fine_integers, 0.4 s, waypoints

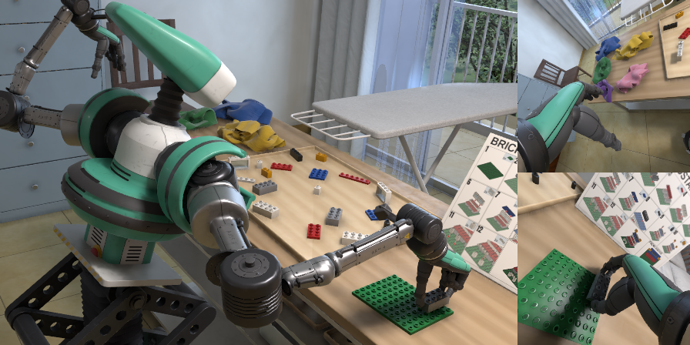R 416 -535 38, 0 0 -100, 100 -2 0, 58, tips 15 10 124, 23 83 125, 6 83 125, -10 42 56, -22 41 51. L 196 471 289, -2 0 -100, -90 -43 2, 96, tips 15 12 123, 21 -106 124, 4 -106 125, -13 -107 122, -28 -104 102. Base. Camera -512 -1130 719, 57 72 -39, 80 -60 5
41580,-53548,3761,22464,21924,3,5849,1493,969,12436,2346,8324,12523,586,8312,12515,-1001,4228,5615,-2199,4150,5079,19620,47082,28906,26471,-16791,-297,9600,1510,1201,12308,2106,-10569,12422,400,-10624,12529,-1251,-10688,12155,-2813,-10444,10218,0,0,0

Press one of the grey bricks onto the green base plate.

41581,-53540,3111,22461,21923,9,4380,1542,2724,12263,2262,7352,12455,584,7325,12339,-1046,4175,5680,-2154,4157,5105,19623,47084,28906,26472,-16789,-296,9600,1510,1201,12308,2105,-10569,12422,400,-10624,12529,-1251,-10688,12155,-2813,-10444,10218,0,0,0
